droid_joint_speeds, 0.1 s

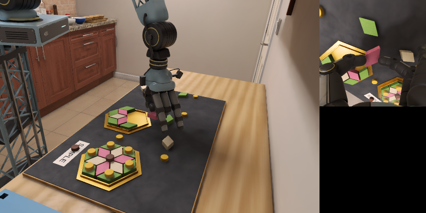R joints 22 48 -8 105 12 27 24, 633 -302 69, 0 0 -100, 48 -88 0, 26, tips 0 -27 158, 30 111 168, 0 22 160, -30 110 168. Torso joints 671. Camera 610 -1038 478, 4 89 -46, 100 -2 5

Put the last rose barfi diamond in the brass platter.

[0.08, -0.17, 0.14, 0.53, -0.11, -0.37, -0.31, 0.93, 0.000, 0.000, 0.000, 0.000, 0.000, 0.000, 0.000, 0.000, 0.000, 0.000, -0.005, 0.011, 0.000]
